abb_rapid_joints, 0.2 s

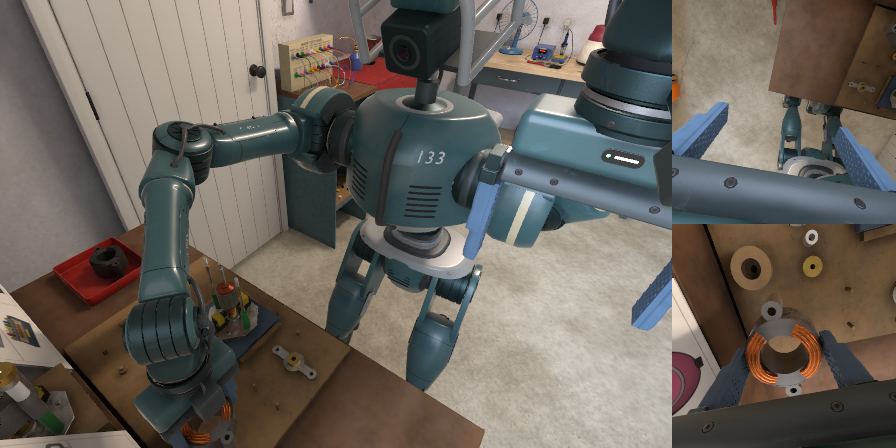R joints 101 10 -110 65 -72 78 -38, 552 -43 118, 0 0 -100, -100 1 0, 72. L joints 156 43 -123 89 -45 109 -140, 381 258 448, 0 0 -100, 0 -100 0, 110. Torso joints 377. Base. Camera 635 229 640, -65 -45 -61, -58 82 1
T_ROB_R: MoveAbsJ [100.8,9.6,-110.4,65.2,-72.4,78.2,-37.5], vmax, fine, tool0;
T_ROB_R: g_MoveTo 71.6;
T_ROB_L: MoveAbsJ [156.3,42.5,-122.6,88.8,-45.1,108.6,-140.1], vmax, fine, tool0;
T_ROB_L: g_MoveTo 110.0;
Set_torso [376.5];
Set_base [0.0,0.0,0.0];

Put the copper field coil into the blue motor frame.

T_ROB_R: MoveAbsJ [106.9,14.0,-109.4,72.1,-69.6,81.2,-35.7], vmax, fine, tool0;
T_ROB_R: g_MoveTo 59.6;
T_ROB_L: MoveAbsJ [156.4,42.7,-122.6,89.1,-45.2,108.6,-140.0], vmax, fine, tool0;
Set_base [0.1,0.1,0.0];
